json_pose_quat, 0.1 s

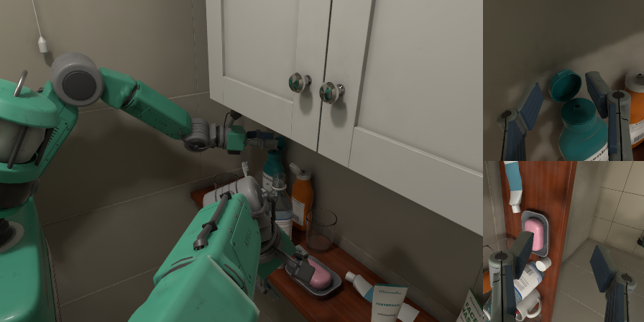R 477 -245 1301, 50 5 -87, -87 4 -49, 62. L 725 180 1360, 92 -36 -12, -37 -93 0, 48. Camera 171 -621 1764, 44 78 -44, 87 -49 0
{"right": {"position": [0.477, -0.245, 1.301], "rotation": [0.203, -0.673, 0.693, -0.160], "gripper": 0.062}, "left": {"position": [0.725, 0.180, 1.360], "rotation": [0.124, 0.736, -0.139, 0.651], "gripper": 0.048}}

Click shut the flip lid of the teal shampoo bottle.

{"left": {"position": [0.725, 0.179, 1.365], "rotation": [0.122, 0.733, -0.135, 0.656]}}
